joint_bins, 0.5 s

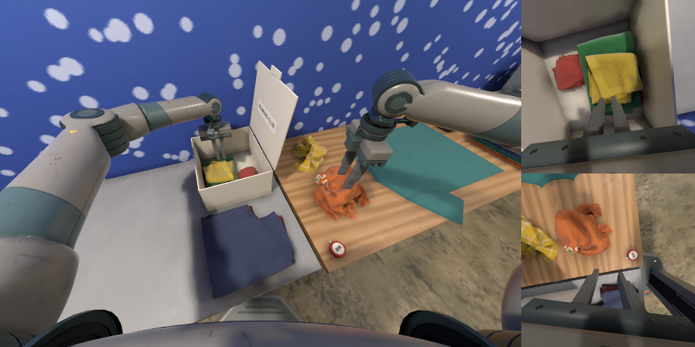R joints 92 55 -82 128 96 -96 -17, 474 -260 278, 0 0 -100, -100 0 0, 44. L joints 85 24 -98 66 89 -79 57, 744 190 117, 0 0 -100, -25 97 0, 16. Torso joints 748. Base. Head 0 49. Camera 135 -1 690, 66 0 -75, 0 -100 0

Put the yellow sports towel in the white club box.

128 128 128 128 128 128 128 88 126 127 128 125 127 129 127 18 128 128 128 128 128 128
